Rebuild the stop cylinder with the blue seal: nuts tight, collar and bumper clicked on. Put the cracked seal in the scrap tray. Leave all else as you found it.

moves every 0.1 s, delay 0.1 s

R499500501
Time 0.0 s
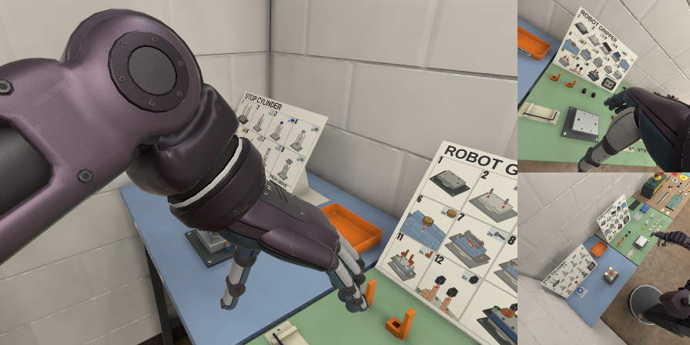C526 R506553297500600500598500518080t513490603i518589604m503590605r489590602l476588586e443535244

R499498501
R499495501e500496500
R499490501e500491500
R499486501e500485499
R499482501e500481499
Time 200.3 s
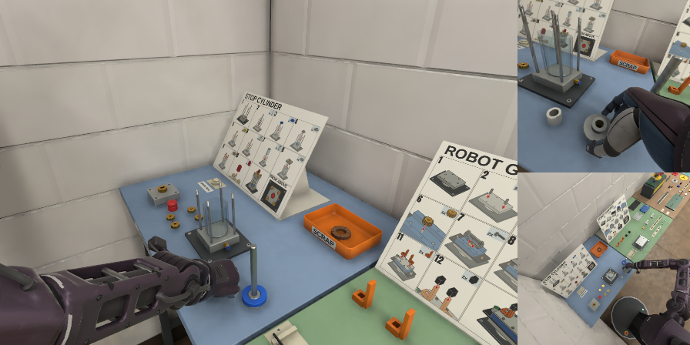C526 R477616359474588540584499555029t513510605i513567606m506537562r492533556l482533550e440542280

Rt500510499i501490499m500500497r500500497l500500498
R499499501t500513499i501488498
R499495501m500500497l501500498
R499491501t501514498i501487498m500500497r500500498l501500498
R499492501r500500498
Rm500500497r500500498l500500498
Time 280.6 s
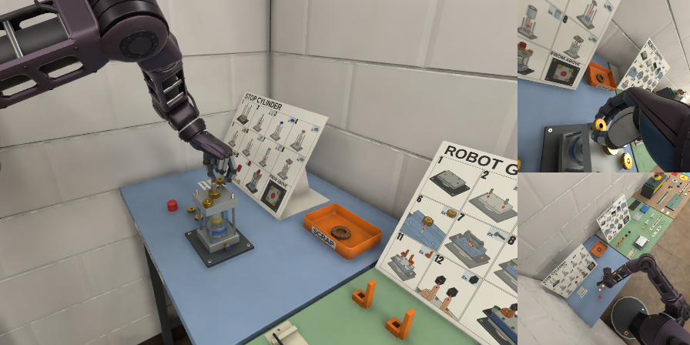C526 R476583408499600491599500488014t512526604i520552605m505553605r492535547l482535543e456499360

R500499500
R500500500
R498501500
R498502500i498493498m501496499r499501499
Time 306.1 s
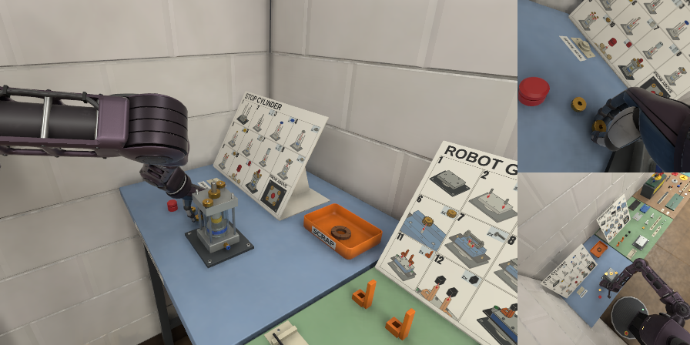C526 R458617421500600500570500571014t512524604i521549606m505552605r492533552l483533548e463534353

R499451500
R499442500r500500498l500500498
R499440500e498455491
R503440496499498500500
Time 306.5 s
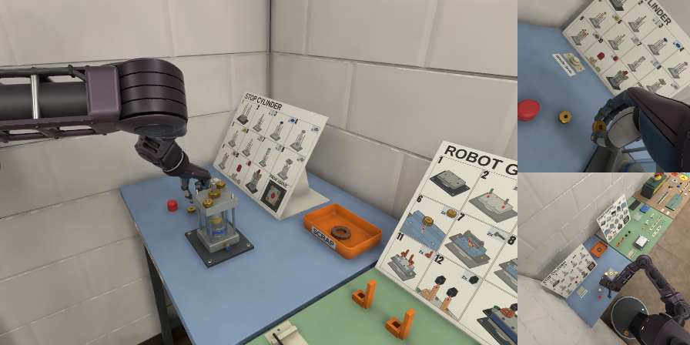C526 R458600422500600501570499571014t512524604i520549606m505551605r492533550l482533546e464521350

R509443490499494501500i499493498r500501498l500501499
R519452481499489501500
R528466471500485500500
R535481465500481500500e497496445
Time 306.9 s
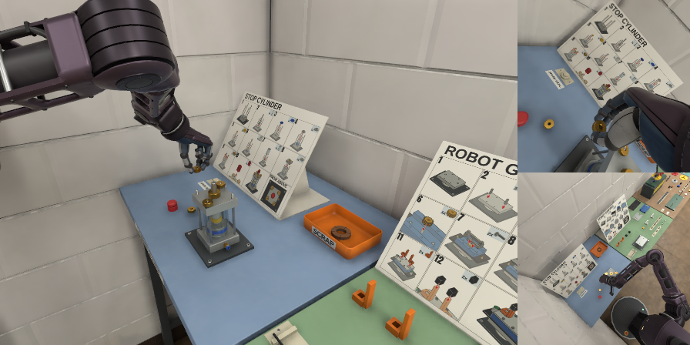C526 R462578418500600500565500576014t512524604i520549606m505552605r492534548l482534544e462505340

R537492463500480500500m500495498r499501499l500501499e497509447
R537500463500480500500e497518455
R535506465499480500500
R527513472499484500500
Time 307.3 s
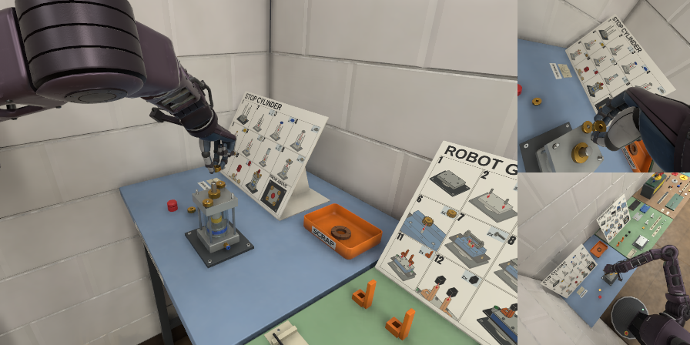C526 R477573404499600500543500590014t512524604i521549606m505552605r491535547l482535543e461506320

R515520484500491499500t502513496r500501500
R504520495500496499500
R500511500
R498503501
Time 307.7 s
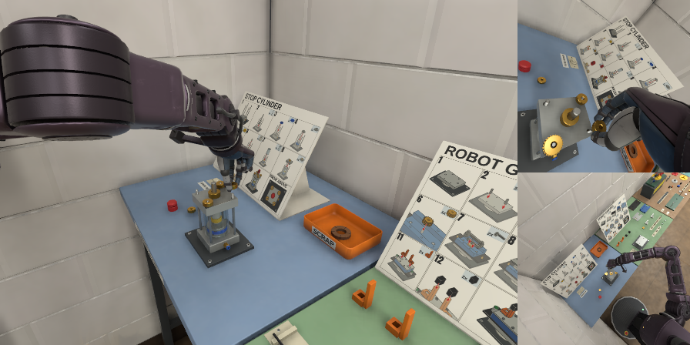C526 R485580396500600500529500596013t512524604i521549606m505552605r491535547l482535543e461512314

hold
hold
R499500500
R499502501
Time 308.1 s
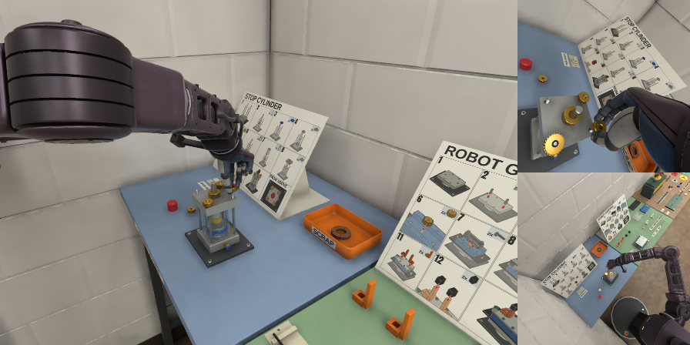C526 R485581396500600500529500596013t512524604i521549606m505552605r491535547l482535543e461513314

R499504501
R499504501
R499503501
R500501501
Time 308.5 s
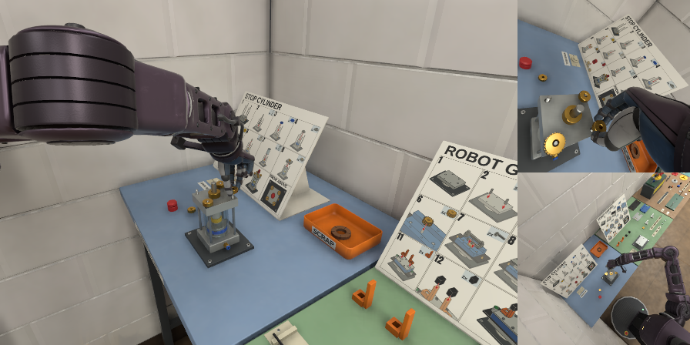C526 R485582396500600500529500596013t512524604i521549606m505552605r491535547l482535543e462514314

R499501502
R498501502
R497501501
R497501500
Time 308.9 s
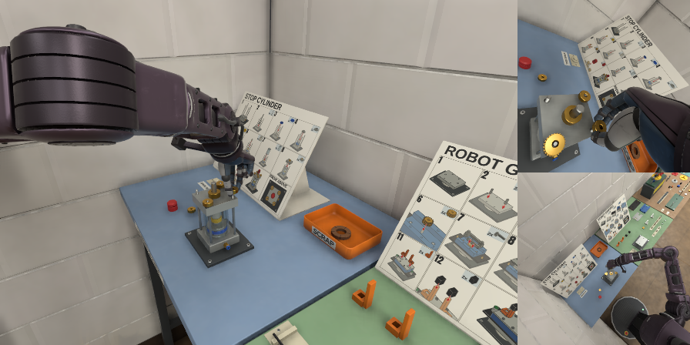C526 R485582396500600500529500596013t512524604i521549606m505552605r491535547l482535543e462514315

R498501499e500506497
R499499499e500508496
R500499499e500505498
R501499500
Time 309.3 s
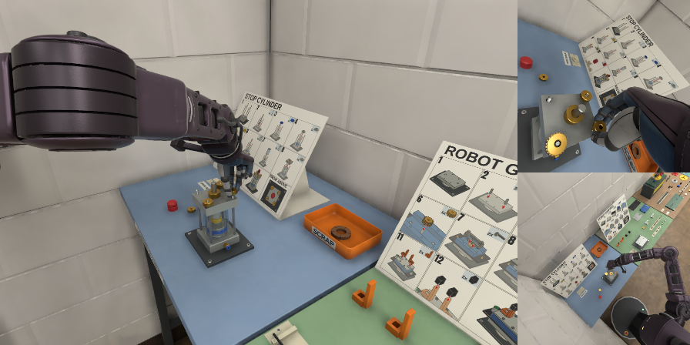C526 R485583396500600500529500596013t512524604i521549606m505552605r491535547l482535543e462515314

R500500501
R499501501
R499502501
R499502501
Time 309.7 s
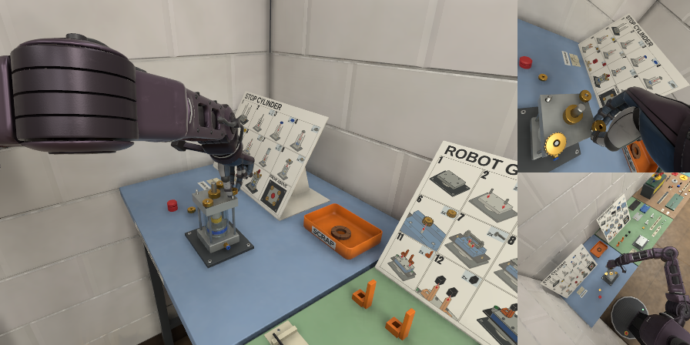C526 R485583396500600500529500596014t513524604i521549606m506552605r491535547l482535543e462516314

hold
R499500500
hold
hold
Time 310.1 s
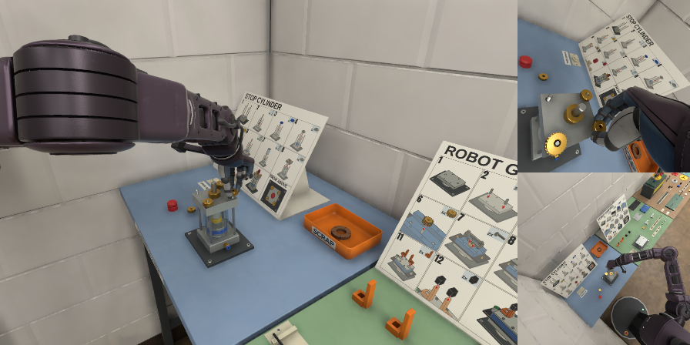C526 R485583396500600500529500596014t513524604i521549606m506552605r491535547l482535543e462516314

R499501500t501506499i499496499m500497500
R499502499t499500500i500499500m500499500
R499502499t500498500i500502500m500502500
R498501500t500496499i500504499m500504499
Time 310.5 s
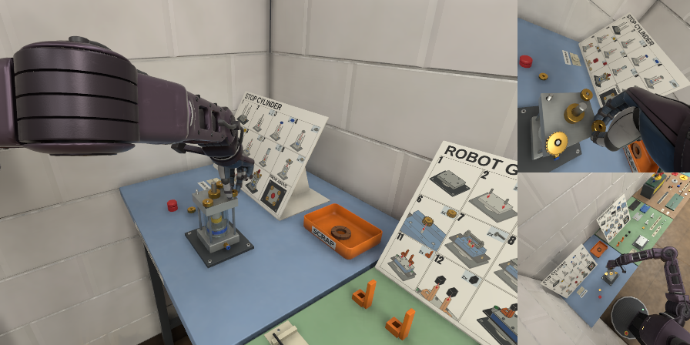C526 R485584396500600500529500596015t513523604i521550606m506552606r491535547l482535543e462516314

R492500501t500493500i500512499m500508499r500500501l500500501
R486500501i499512499r500498503l500499503
R483499495t500498500i499507499m500504500r500499505
R485499488t500501500i499501499r500499503l501499504
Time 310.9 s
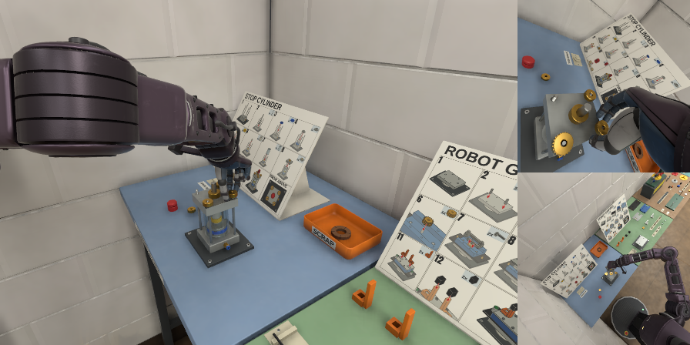C526 R483584396500600500529500596029t513518604i521560606m506559605r491535548l482535544e462516313

R498499486i500498500r500500502l500500503
R513500488r500500502
R522501490m499492499
R525501493m497488498r500500502l500500501
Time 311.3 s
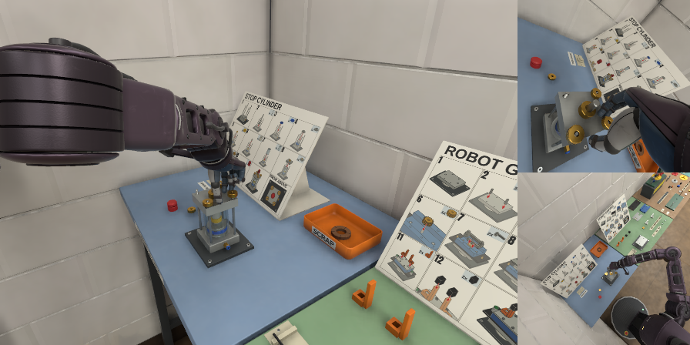C526 R481584392500600500528500596034t513518604i520561605m508570606r491534552l481534548e460516309

R523502509m498486497r500500502
R515501526i496490499m499493498e509498530
R499500530i498493499m500501500e508495529
R486498521i499498500m500503501r500500501e503492515
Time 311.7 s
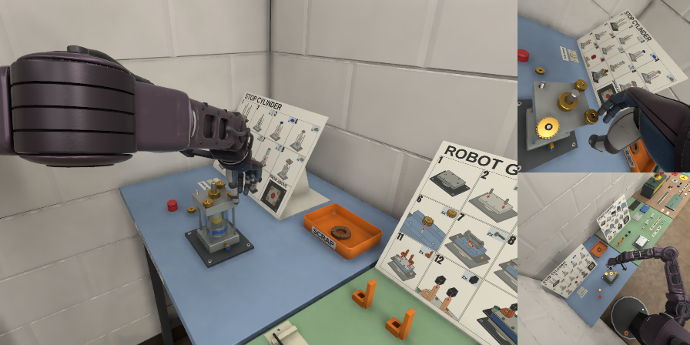C526 R490585395499600500529500596028t513518604i520561605m505557604r491534555l481534549e462517315

R479499510i500501500
R476499503
R475498489t511506501l501499501
R479499475t512509500
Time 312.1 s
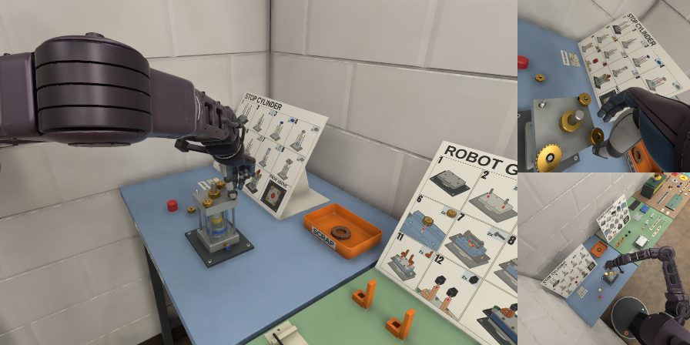C526 R484584400500600500529500596035t505511604i519560605m505560605r491534555l481534549e463515318

R496500473t504504500
R513500481t500501500e495510482
R524501489t498499500
R527502493t498499500m498490498
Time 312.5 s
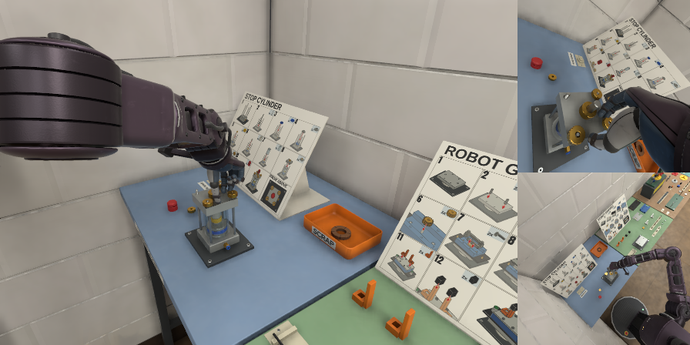C526 R481584392500600500528500596032t515519604i520560605m507569607r492534556l482533550e460516309

R523501509m498487498
R514501526i498490500m500495499
R499500530i499494500m500500501
R486499521i500499500m500502500
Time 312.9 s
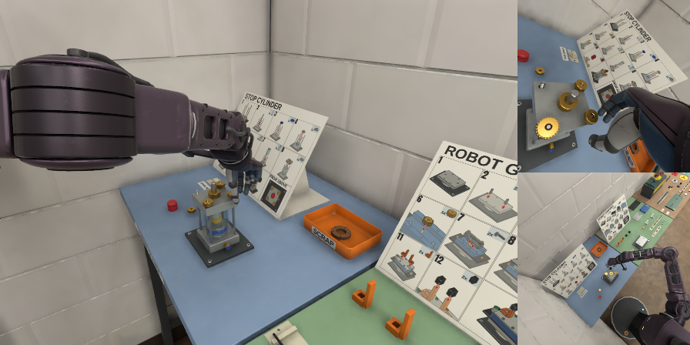C526 R490584395499600500529500596028t513519604i520561605m505558605r492534556l482533550e462518314

R479499510m500502500
R476499503t506503500e499493499
R475498489t511506500
R480498475t511509500
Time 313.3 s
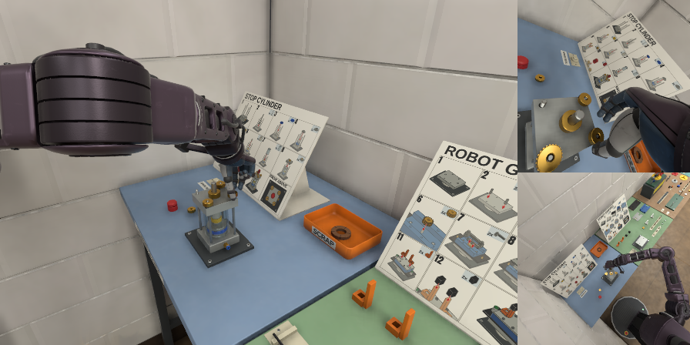C526 R484585399500600500529501596036t505511604i520560605m505560605r492534556l482533550e463517317

R496500473t503504500
R512500481t499500500
R523501489
R527501493m498490498
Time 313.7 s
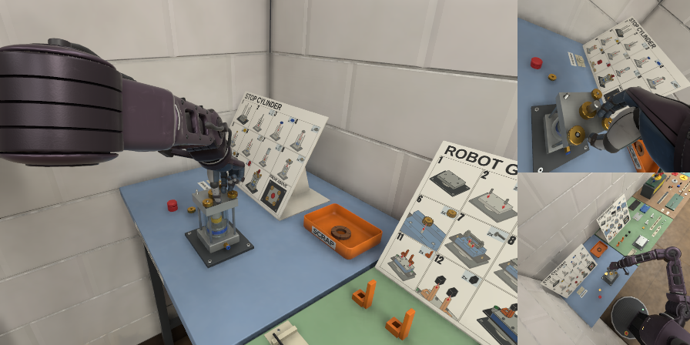C526 R481584392500600500528500596032t515520604i520560605m507569606r492534556l482533550e460517309

R523502509m498487498
R515502526i497491499
R499500530i499494499m500499500e508496529
R486498521i500499500m500502500e503492515
